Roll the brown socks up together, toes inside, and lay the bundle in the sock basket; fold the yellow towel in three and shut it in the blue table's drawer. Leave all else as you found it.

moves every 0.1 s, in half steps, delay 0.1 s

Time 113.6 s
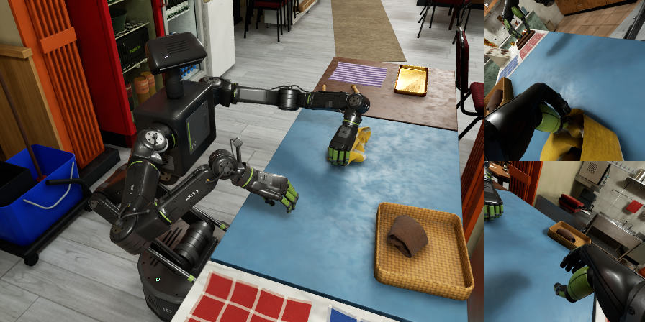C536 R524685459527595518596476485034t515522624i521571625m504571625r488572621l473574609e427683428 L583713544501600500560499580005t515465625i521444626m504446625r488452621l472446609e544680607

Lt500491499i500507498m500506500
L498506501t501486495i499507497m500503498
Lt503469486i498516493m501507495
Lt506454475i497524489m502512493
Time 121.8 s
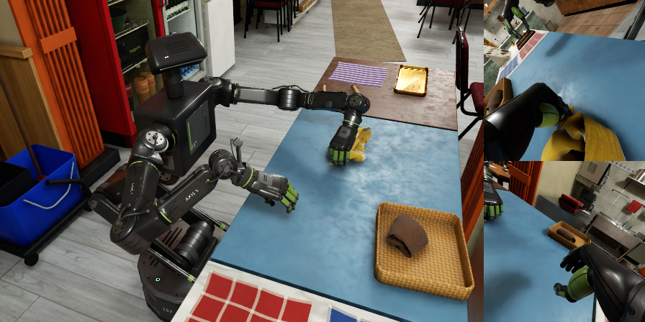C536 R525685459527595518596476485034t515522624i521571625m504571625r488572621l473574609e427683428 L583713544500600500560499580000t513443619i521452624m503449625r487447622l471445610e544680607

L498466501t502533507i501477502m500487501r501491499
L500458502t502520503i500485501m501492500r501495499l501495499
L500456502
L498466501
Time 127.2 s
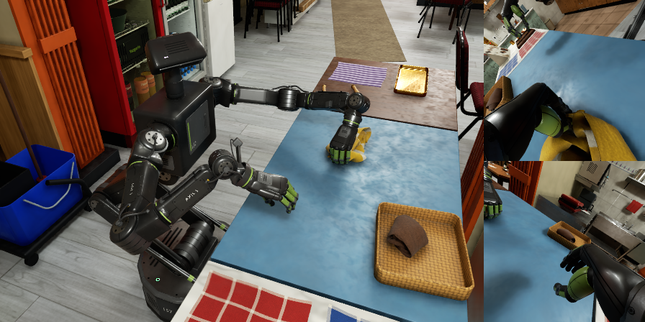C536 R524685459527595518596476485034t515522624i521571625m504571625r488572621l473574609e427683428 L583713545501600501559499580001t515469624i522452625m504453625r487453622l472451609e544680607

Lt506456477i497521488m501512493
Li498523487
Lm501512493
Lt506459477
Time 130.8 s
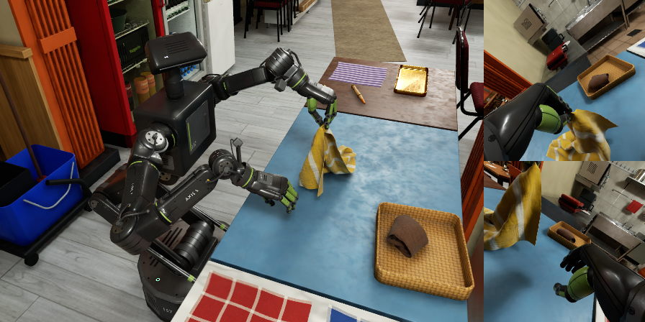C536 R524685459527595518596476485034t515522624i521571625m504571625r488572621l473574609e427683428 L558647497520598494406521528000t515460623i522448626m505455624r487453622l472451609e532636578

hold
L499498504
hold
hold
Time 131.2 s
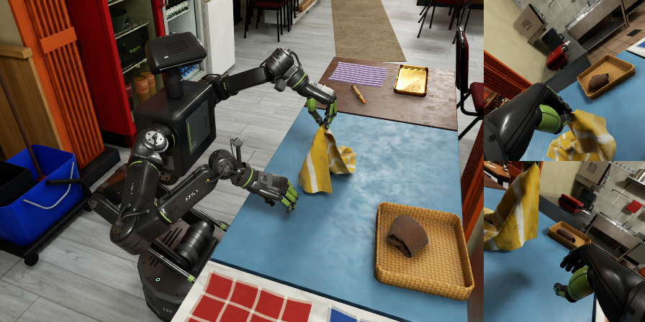C536 R524685459527595518596476485034t515522624i521571625m504571625r488572621l473574609e427683428 L558647497520598494406521529000t515460623i522448626m505455624r487453622l472451609e532636578

hold
hold
hold
hold
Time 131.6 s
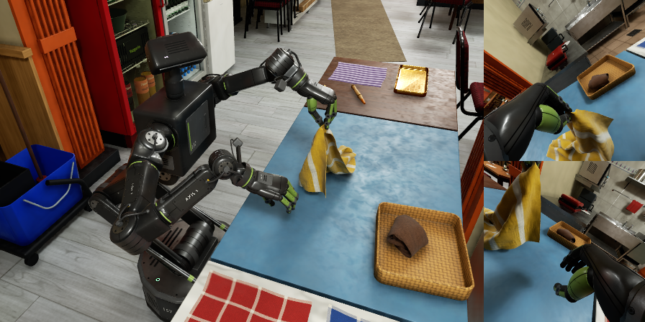C536 R524685459527595518596476485034t515522624i521571625m504571625r488572621l473574609e427683428 L558647498520598494406521529000t515460623i522448626m505455624r487453622l472451609e532636578

hold
hold
hold
hold
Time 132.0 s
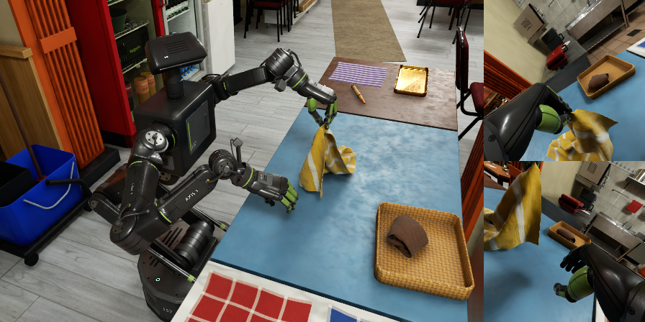C536 R524685459527595518596476485034t515522624i521571625m504571625r488572621l473574609e427683428 L558647498520598494406521528000t515460623i522448626m505455624r487453622l472451609e532636578

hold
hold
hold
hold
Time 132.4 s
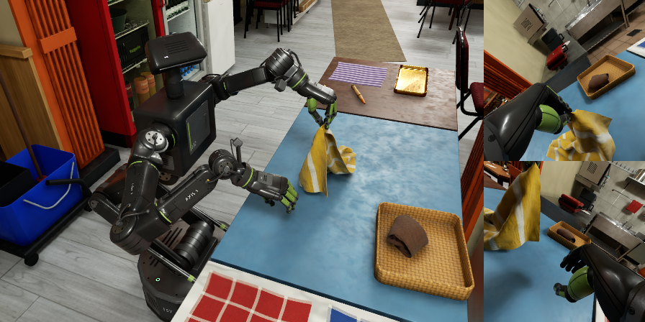C536 R524685459527595518596476485034t515522624i521571625m504571625r488572621l473574609e427683428 L558647498520598494406521528000t515460623i522448626m505455624r487453622l472451609e532636578

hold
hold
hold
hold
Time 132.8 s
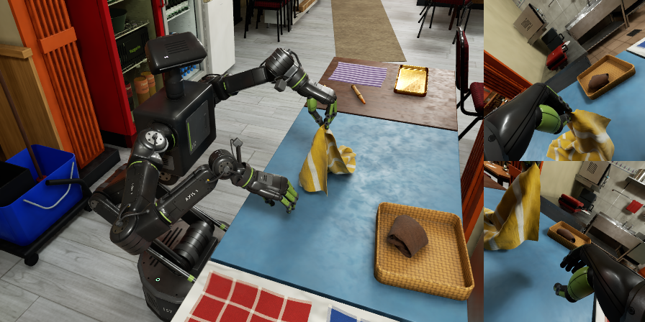C536 R524685459527595518596476485034t515522624i521571625m504571625r488572621l473574609e427683428 L558647498520598494406521528000t515460623i522448626m505455624r487453622l472451609e532636578

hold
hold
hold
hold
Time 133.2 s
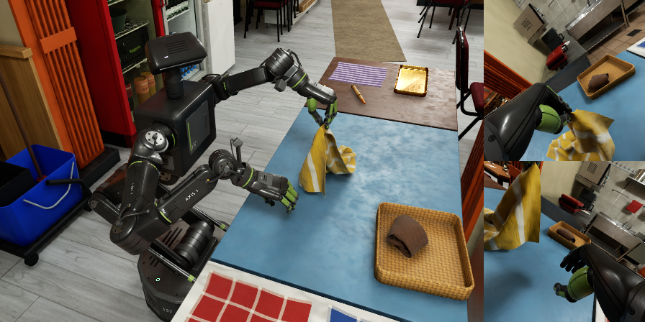C536 R524685459527595518596476485034t515522624i521571625m504571625r488572621l473574609e427683428 L558647498520598494406521528000t515460623i522448626m505455624r487453622l472451609e532636578

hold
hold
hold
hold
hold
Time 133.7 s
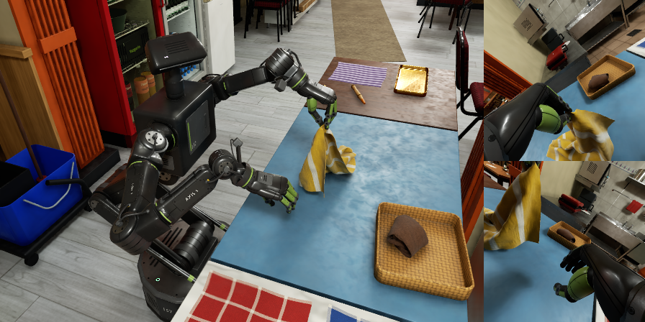C536 R524685459527595518596476485034t515522624i521571625m504571625r488572621l473574609e427683428 L558647498520598494406521529000t515460623i522448626m505455624r487453622l472451609e532636578

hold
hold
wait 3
R516502504510496502500t500496500i500504500m500504500r500504500l500504500
R534506504521492505500
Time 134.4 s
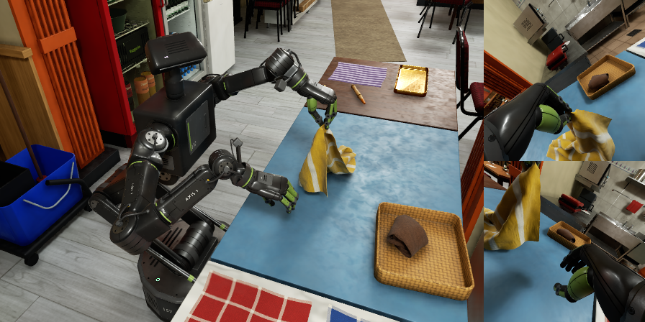C536 R524685459527595518596476485034t515522624i521571625m504571625r488572621l473574609e427683428 L558647498520598494406521529000t515460623i522448626m505455624r487453622l472451609e532636578

R557512504533486508500
R571516505543484509500
R578518509547482510500
R581518514547482512500
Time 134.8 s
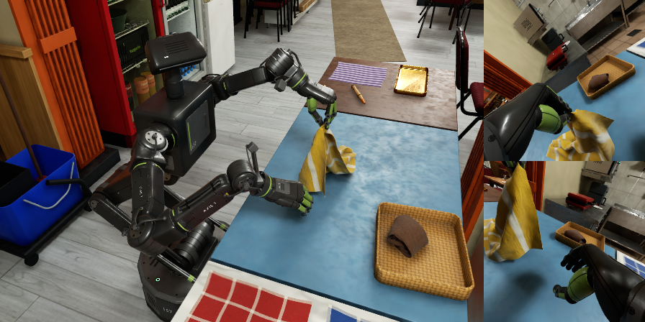C536 R533687460520591537598484489042t515519624i521575625m504575625r488576621l473577609e439688430 L558647498520598494406521528000t515460623i522448626m505455624r487453622l472451609e532636578

R584520527547482512500
R587524538547484510500
R581524545541486508500
R566522548535488509500
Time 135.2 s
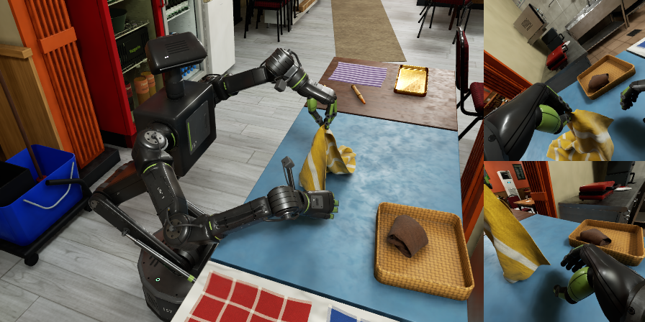C536 R553692467502569572600496501042t515518624i521575625m504575625r488576621l473577609e461693439 L558647498520598494406521528000t515460623i522448626m505455624r487453622l472451609e532636578

R539518551521494505500
R512514552508498502500
R497510553
R496508549
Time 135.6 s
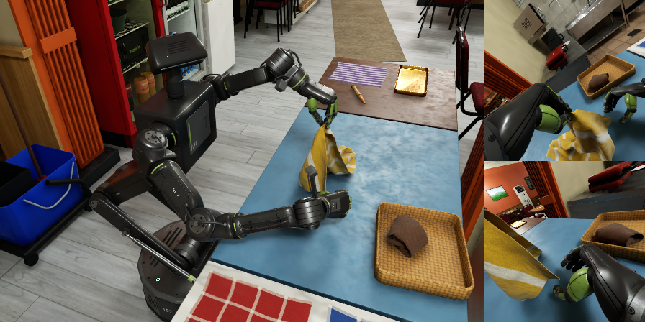C536 R563696478494556583600500507042t515518624i521575625m504575625r488576621l473577609e471696447 L558647498520598494406521528000t515460623i522448626m505455624r487453622l472451609e532636578

R499504537
R500500525
hold
hold
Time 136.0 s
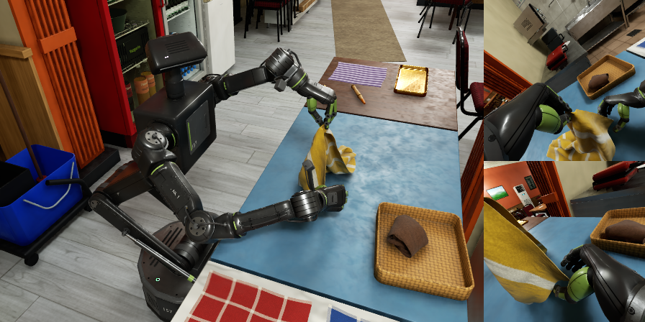C536 R562697486494556583600500507042t515518624i521575625m504575625r488576621l473577609e470699448 L558647498520598494406521529000t515460623i522448626m505455624r487453622l472451609e532636578

hold
hold
Rt500506500i500495500m500495500r500496500l500495500
Rl500494500
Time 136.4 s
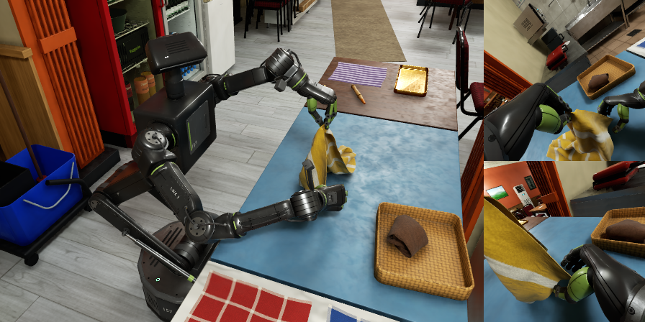C536 R562697486494556583600500507042t515518624i521575625m504575625r488576621l473577609e470700448 L558647498520598494406521528000t515460623i522448626m505455624r487453622l472451609e532636578

Ri500495500m500495500r500495500
Rt500504500i500495500m500495500r500496500l500495500
Rt500503500i500495500m500495500r500496500l500495500
Rt500503500i500495500m500495500r500496500l500495500
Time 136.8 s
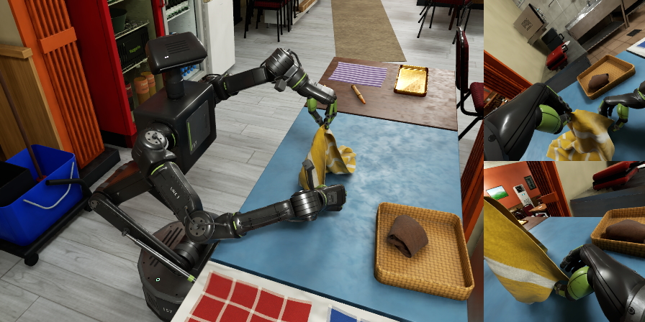C536 R562697486494556583600500507031t515524624i521570625m504570625r488571621l472572609e470700448 L558647498520598494406521529000t515460623i522448626m505455624r487453622l472451609e532636578

Rt500504500i500494500m500495500r500496500l500495500
Rt500504500i500494500m500495500r500496500l500495500
Rt500504500i500494500m500495500r500496500l500495500
Rt500504500i500494500m500495500r500496500l500495500
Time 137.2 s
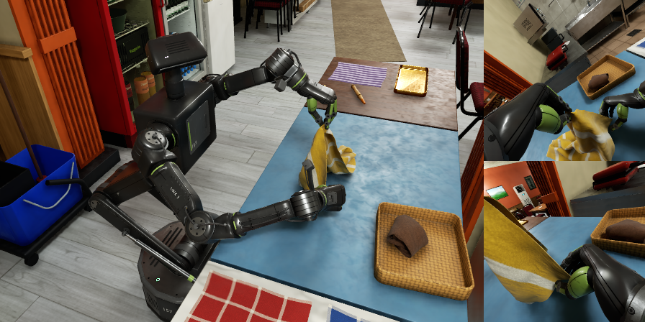C536 R562697486494556583600500507021t515528624i521563626m504564625r488566621l472565609e470700448 L558647498520598494406521529000t515460623i522448626m505455624r487453622l472451609e532636578

Rt499504500i500494500m500495500r500496500l500495500
Rt499504500i500494500m500495500r500496500l500495500
Rt500504500i500494500m500495500r500496500l500495500
Rt500505500m500495500r500496500l500495500
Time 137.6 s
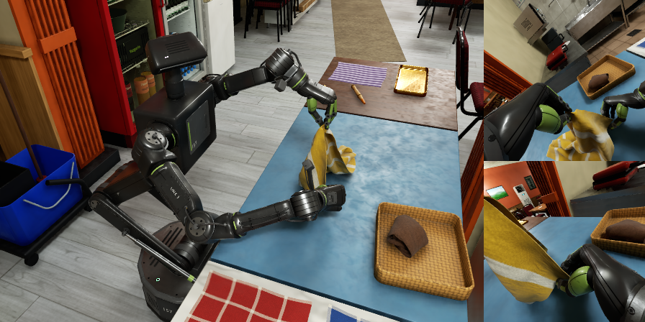C536 R562697486494556583600500507009t515533624i521556626m504557625r488561621l472559609e470699448 L558647498520598494406521528000t515460623i522448626m505455624r487453622l472451609e532636578

Rt500505500i500497499m500495500r500496500
Rt500505500i500494498m500495500r500496500l501495500
Rt500505500m500495500r500496500l501495500
Rt500506500m500496500r500495500
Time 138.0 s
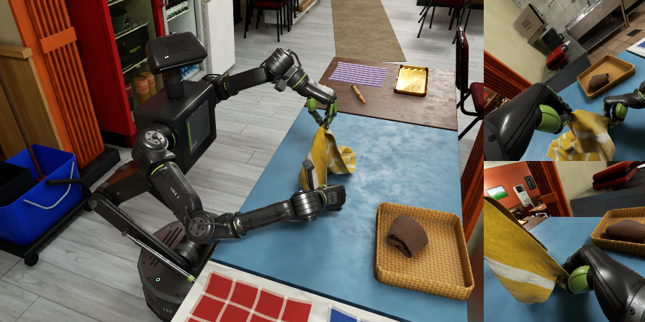C536 R562697486494556583600500507000t515537625i521552626m504551626r488557621l472553609e470700448 L558647498520598494406521528000t515460623i522448626m505455624r487453622l472451609e532636578

Rt500508499r500495500
Rt502518494i499491497m500495498r500494500
Rt504534484i497482492m501490495r500495500
Rt507546471i496473486m502486491
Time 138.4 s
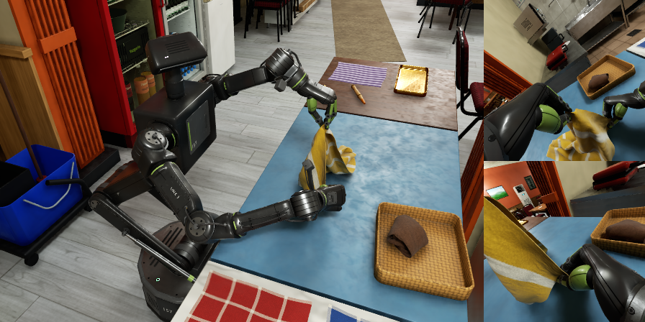C536 R562697486494556583600500507000t515539626i522551626m504548626r488550622l473549609e470699448 L558647498520598494406521528000t515460623i522448626m505455624r487453622l472451609e532636578

Rt507544472m502487492
hold
Rt507540474
R499498504
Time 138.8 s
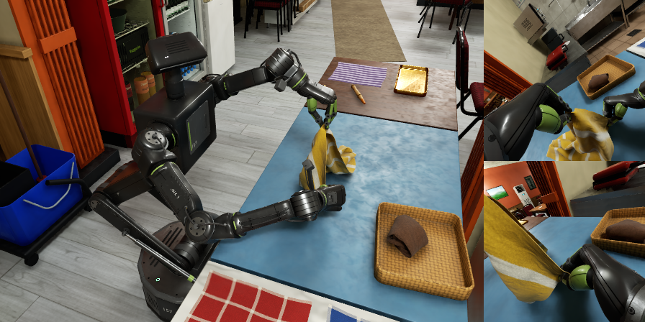C536 R562697486494556583600500507000t515544624i522550626m504548626r488547622l473549609e470699448 L558647498520598494406521529000t515460623i522448626m505455624r487453622l472451609e532636578

hold
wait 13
R498486500497502497500 L502492509499500498500
R499474498493506496500 L509486515
R501456496487510493500 L516476525498500493500
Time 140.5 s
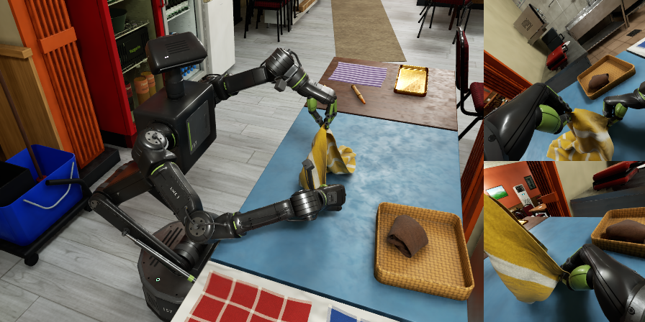C536 R562697486495557582600499506000t514544624i522550626m504548626r488547622l473549609e470699448 L559646498520598494407521529000t515460623i522448626m505455624r487453622l472451609e532636579

R504440493484512490500e497464481 L523466533496500491500
R504418491479516486500 L531456543495502486500
R507404489475520483500 L539450549494502484500
R508394492471522483500 L543446552494502484500
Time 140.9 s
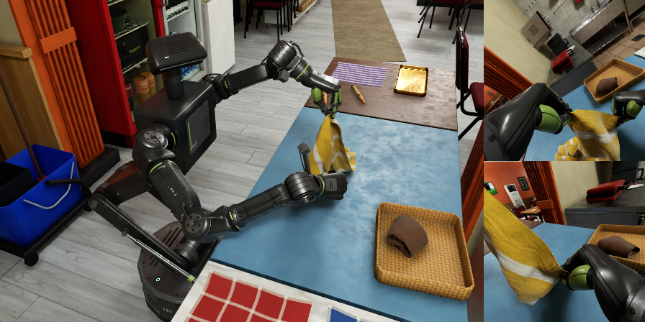C536 R563685484507566575600492498000t514544624i522550626m504548626r488547622l473549609e469692444 L564640504527596491408528529000t515460623i522448626m505455624r487453622l472451609e533635585

R512392495469522482500 L545444551494502484500
R515392500471522483500 L546444549494502482500e505490547
R516394502471522483500 L544446546494502482500e503490544
R517394506471522483500 L543448544494502484500e502494540
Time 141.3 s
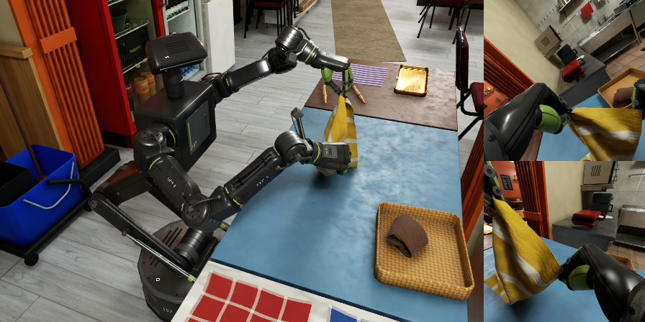C536 R567663481528578557596477484000t514545624i522551626m504548626r488547622l473549609e472679442 L574628514538591487413541528000t515460623i522448626m505455624r487453622l472451609e535633595

R518394509473522483500 L543452542494502484500
R522396512473520485500 L544452540494502484500
R523398514473520485500 L544452538494502484500
R525398517473520483500 L545452536494502484500
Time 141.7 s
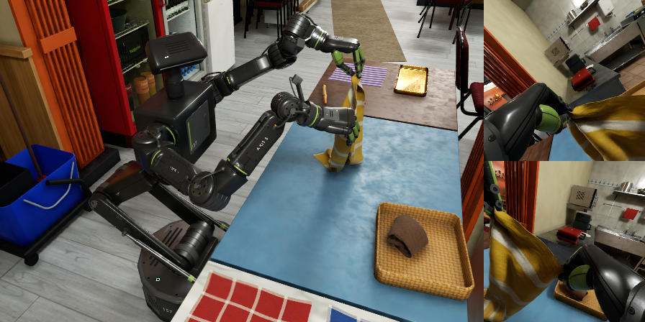C536 R572640482545582534589461476000t514545624i522551626m504548626r488547622l473549609e478663447 L585617523549585482419552528000t515460623i522447626m505455624r487453622l472451609e535632603

R528400519473520483500 L543452534494502484500
R530400522473520483500 L544450532494502484500
R531402524475520483500 L546448532494502484500
R535406525475520485500e519426573 L546446532494502484500
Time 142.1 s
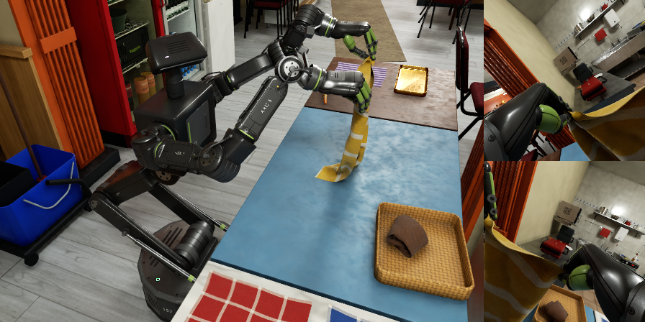C536 R579619485559580511579446473000t514545624i522551626m504548626r488547622l473549609e484647458 L595607530558578478426562527000t515460623i522447626m505455624r487453622l472451609e535632607

R539408526475520485500e518426585 L547446533496502484500
R541410527475518483500e515434595 L548446531495502486500
R540418529477518484500e515442605 L546446530495502486500
R535432523481516487500e508450607 L539450524495500486500
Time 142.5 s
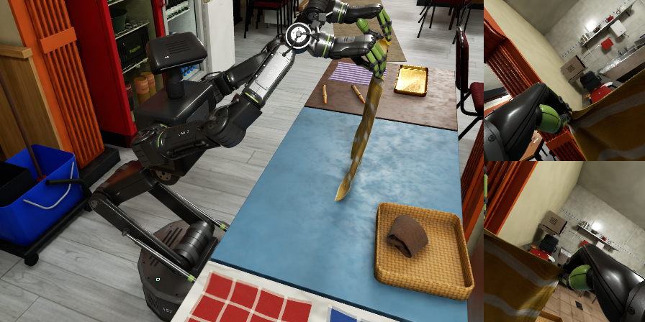C536 R587601489566574490570434473000t514545624i522551626m504548626r488547622l473549609e488631476 L605597536565572474433570526000t515459623i522447626m505455624r487453622l472451609e534630607

R528444519484512490500e501454612 L532458520497500489500
R518458511490508491500e496466608 L521472514498500493500
R509474504494506492500e495480594 L511482507497500495500
R502490500e498494557 L502490500
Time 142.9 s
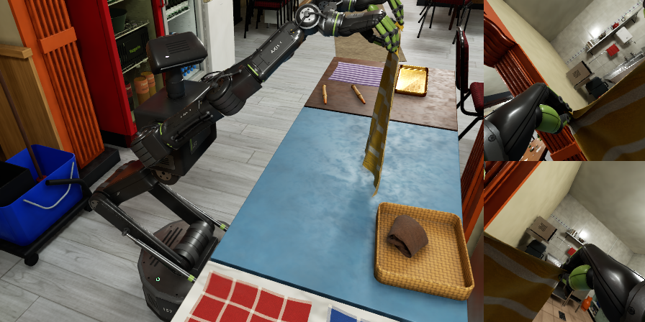C536 R595587494570566474562425476000t515545623i522551626m504548626r488547622l473549609e487621500 L614587541570566472439575524000t515459623i522447626m505455624r487453622l472451609e533627605

hold
L497496497500500498500
hold
hold
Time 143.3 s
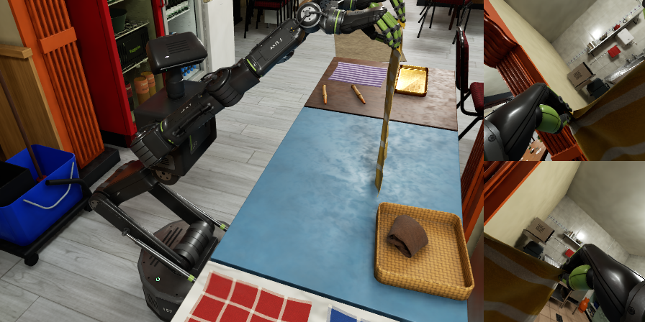C536 R596585494571564471560423476000t515545623i522551626m504548626r488547622l473549609e487620507 L615586542571565471440576523000t515459623i522447626m505455624r487453622l472451609e533627604

L498498501
R494498499
R494496499 L494498499
L495498497
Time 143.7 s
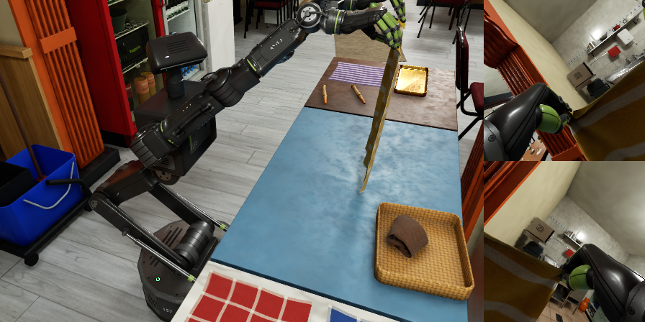C536 R596585494571564471560423476000t515545623i522551626m504548626r488547622l473549609e487620507 L615586542571564471440577523000t515459623i522447626m505455624r487453622l472451609e533627604

R494498499
hold
hold
hold
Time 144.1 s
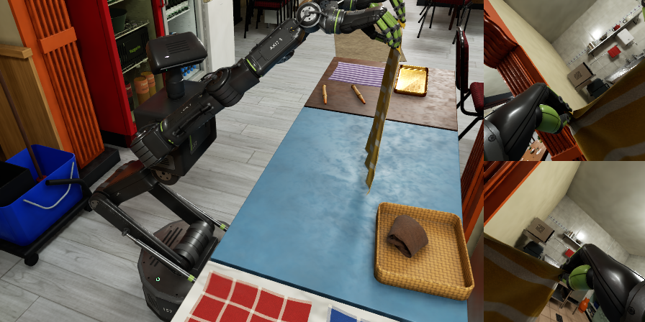C536 R596585494571564471560423476000t515545623i522551626m504548626r488547622l473549609e487620507 L615586542571564471440577523000t515459623i522447626m505455624r487453622l472451609e533627604

hold
hold
hold
hold
